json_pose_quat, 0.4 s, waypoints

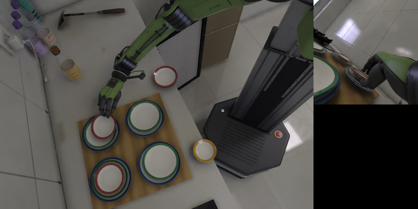R 413 -567 468, 69 4 -72, 72 4 70, 23, tips 15 28 124, 23 66 125, 6 66 126, -10 41 66. Base. Camera 570 -157 1254, -31 -29 -90, -48 87 -11
{"arm": {"position": [0.413, -0.567, 0.468], "rotation": [0.256, 0.637, 0.674, 0.274], "gripper": 0.023, "thumb": [0.015, 0.028, 0.124], "index": [0.023, 0.066, 0.125], "middle": [0.006, 0.066, 0.126], "ring": [-0.010, 0.041, 0.066]}, "base": [0.000, 0.000, 0.000]}

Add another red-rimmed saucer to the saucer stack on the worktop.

{"arm": {"position": [0.425, -0.566, 0.454], "rotation": [0.266, 0.656, 0.654, 0.267], "ring": [-0.010, 0.041, 0.065]}}
